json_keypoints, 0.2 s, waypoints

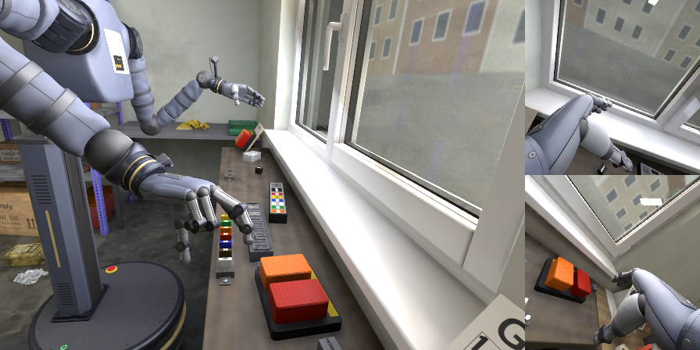R 423 -561 137, 37 -38 -85, 85 -23 47, 96, tips 15 -10 123, 23 104 125, 6 104 125, -10 40 66, -21 39 60. L 526 211 293, 45 -74 -50, -88 -46 -11, 96, tips 15 12 123, 21 -106 124, 4 -106 125, -13 -107 122, -28 -104 102. Camera 442 -927 376, 12 94 -32, 99 -11 5
{"right": {"points": [379.3, -514.6, 238.3, 374.0, -547.2, 109.2, 472.6, -574.2, 164.1], "thumb": [14.9, -10.1, 123.4], "index": [23.3, 103.5, 125.1], "middle": [5.7, 103.8, 125.4], "ring": [-9.8, 40.5, 65.9], "little": [-21.5, 38.7, 59.7]}, "left": {"points": [472.4, 299.5, 353.1, 475.2, 183.9, 286.9, 577.4, 237.2, 299.7], "thumb": [15.0, 12.0, 123.1], "index": [21.1, -105.6, 124.2], "middle": [4.0, -106.2, 125.3], "ring": [-12.6, -106.9, 121.5], "little": [-28.1, -104.4, 102.2]}}

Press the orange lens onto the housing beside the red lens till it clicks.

{"done": true}
